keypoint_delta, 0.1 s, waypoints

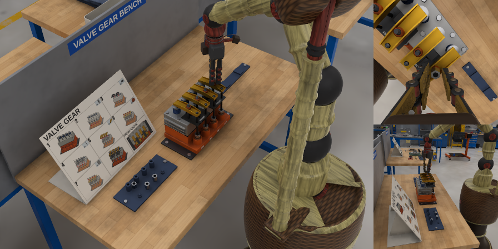R 75 1222 1419, 0 100 1, -25 -1 97, 24. Base. Camera 1451, -2 72 69, 100 2 0

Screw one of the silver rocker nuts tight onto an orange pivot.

R500499500495500522507501476 B501499500
